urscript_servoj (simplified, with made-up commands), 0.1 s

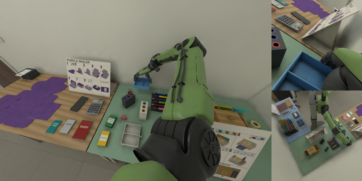R joints -50 111 64 48 89, 454 -550 131, -3 6 -100, 86 51 0, 96, tips 17 -25 117, 21 116 118, 4 115 121, -12 115 117. Torso joints 660. Base. Head -49 46. Camera 103 -61 636, 46 -52 -72, -75 -66 0
servoj([-0.8749, 1.9349, 1.1220, 0.8351, 1.5488])
rq_move(0)
set_thumb([0.017, -0.025, 0.117])
set_index([0.021, 0.116, 0.118])
set_middle([0.004, 0.115, 0.121])
set_ring([-0.012, 0.115, 0.117])
set_torso([0.660])
set_base([0.000, 0.000, 0.0000])
set_head([-0.8510, 0.8003])

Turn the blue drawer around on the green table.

servoj([-0.8808, 1.9322, 1.1344, 0.8135, 1.5438])
set_thumb([0.010, -0.015, 0.120])
set_index([0.021, 0.099, 0.124])
set_middle([0.005, 0.102, 0.124])
set_ring([-0.012, 0.106, 0.120])
set_torso([0.688])
set_base([0.000, 0.000, 0.0001])
